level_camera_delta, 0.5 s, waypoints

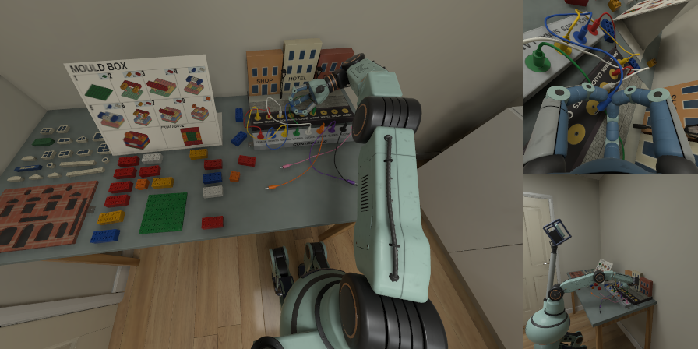R 115 474 586, -85 50 -16, -32 -24 92, 5, tips 0 -14 132, 6 6 130, -7 7 130. Base. Camera 552, 0 87 50, 100 0 0

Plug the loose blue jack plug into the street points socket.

R500515500500500500495t500513493i490492491m511491490 B500500500
